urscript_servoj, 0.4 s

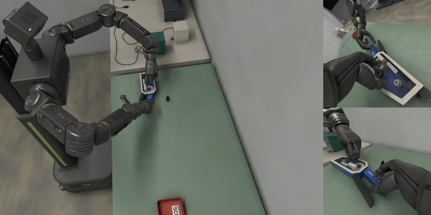R joints -67 128 41 119 -165 9 -50, 484 -99 45, -10 63 -77, 97 22 6, 22, tips 13 22 105, 20 56 105, 5 56 105, -9 33 56, -18 33 50. L joints 93 32 -101 83 124 -59 -57, 527 54 55, 0 2 -100, 13 99 2, 36, tips 13 -15 105, 20 -64 105, 5 -64 106, -8 -34 55, -18 -33 50. Torso joints 609. Base. Camera 538 -912 1080, 2 60 -80, 99 -12 -6
servoj([-1.1626, 2.2371, 0.7101, 2.0808, -2.8803, 0.1561, -0.8662]) # right
rq_move(187) # right
set_thumb([0.013, 0.022, 0.105]) # right
set_index([0.020, 0.056, 0.105]) # right
set_middle([0.005, 0.056, 0.105]) # right
set_ring([-0.009, 0.033, 0.056]) # right
set_little([-0.018, 0.033, 0.050]) # right
servoj([1.6271, 0.5571, -1.7654, 1.4522, 2.1617, -1.0246, -1.0022]) # left
rq_move(140) # left
set_thumb([0.013, -0.015, 0.105]) # left
set_index([0.020, -0.064, 0.105]) # left
set_middle([0.005, -0.064, 0.106]) # left
set_ring([-0.008, -0.034, 0.055]) # left
set_little([-0.018, -0.033, 0.050]) # left
set_torso([0.609])
set_base([0.000, 0.000, 0.0000])

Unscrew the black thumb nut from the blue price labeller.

servoj([-1.1758, 2.2401, 0.7129, 2.0765, -2.8827, 0.1564, -0.8654]) # right
rq_move(185) # right
set_middle([0.005, 0.057, 0.106]) # right
set_ring([-0.009, 0.034, 0.056]) # right
servoj([1.6016, 0.3722, -1.7574, 1.1382, 2.3239, -1.4177, -1.6131]) # left
set_thumb([0.012, -0.015, 0.105]) # left
set_index([0.020, -0.063, 0.105]) # left
set_middle([0.005, -0.063, 0.106]) # left
set_ring([-0.008, -0.034, 0.056]) # left
set_little([-0.018, -0.033, 0.049]) # left
set_torso([0.610])
